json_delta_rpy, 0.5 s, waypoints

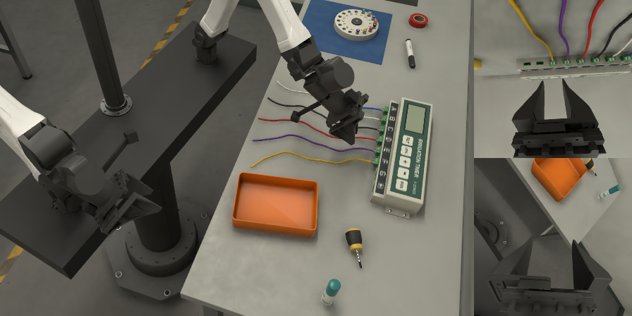R 258 -227 134, 60 28 -75, 75 -52 41, 75. L 563 203 91, 80 12 -59, -17 98 -4, 35. Camera 663 -585 966, -29 53 -80, 86 50 2

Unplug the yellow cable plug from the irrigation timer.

{"left": {"position": {"x": 51.6, "y": 5.4, "z": -42.3}, "rotation": {"roll": 0.4, "pitch": 1.5, "yaw": 3.0}}}
